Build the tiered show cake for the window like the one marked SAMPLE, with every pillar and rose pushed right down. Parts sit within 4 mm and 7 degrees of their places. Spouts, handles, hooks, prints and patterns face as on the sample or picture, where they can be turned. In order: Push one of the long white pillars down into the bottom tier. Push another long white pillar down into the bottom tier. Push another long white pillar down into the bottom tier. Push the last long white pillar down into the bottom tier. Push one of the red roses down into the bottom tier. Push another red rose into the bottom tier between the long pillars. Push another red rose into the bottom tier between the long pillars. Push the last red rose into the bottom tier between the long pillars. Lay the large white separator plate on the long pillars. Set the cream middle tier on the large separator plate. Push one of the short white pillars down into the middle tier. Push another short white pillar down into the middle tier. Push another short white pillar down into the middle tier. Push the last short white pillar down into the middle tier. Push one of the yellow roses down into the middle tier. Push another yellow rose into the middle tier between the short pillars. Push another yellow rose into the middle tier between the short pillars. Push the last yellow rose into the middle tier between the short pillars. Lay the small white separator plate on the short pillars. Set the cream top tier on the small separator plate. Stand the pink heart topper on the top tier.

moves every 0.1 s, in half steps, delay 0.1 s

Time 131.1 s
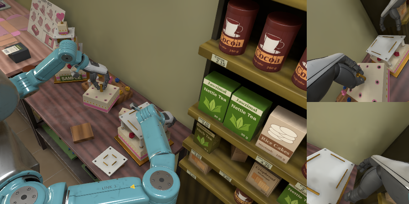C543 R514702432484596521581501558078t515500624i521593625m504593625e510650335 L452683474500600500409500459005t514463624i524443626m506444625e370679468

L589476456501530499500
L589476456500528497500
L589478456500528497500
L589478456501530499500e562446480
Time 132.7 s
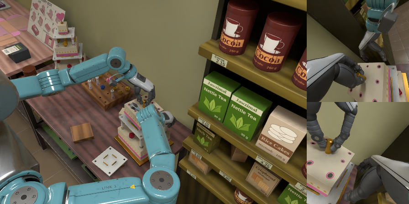C543 R514702432483596521581501558078t515500624i521593625m504593625e510650335 L498684452501600500400501509003t515463624i525443626m505446625e407661451

L497504500497498497500
L497508503496496496500
L497510503497496494500
L499506501i496514494m500506497
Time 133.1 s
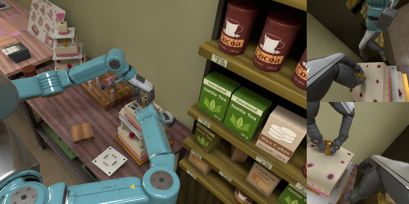C543 R514702432483596521581501558078t515500624i521593625m504593625e510650334 L497686452503600498400503507003t515463624i525443626m505446625e405664452

L499502499499500499500
hold
hold
hold
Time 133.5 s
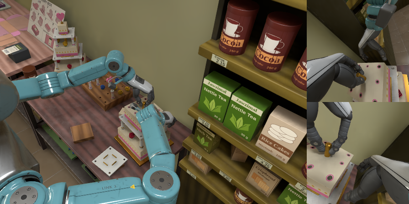C543 R514702432483596521581501558078t515500624i521593625m504593625e510650334 L497687452504600498400504507003t515463624i525444626m505446625e405665452

L500496500503500497500
L500498500503500494500
L499504499
L500508500
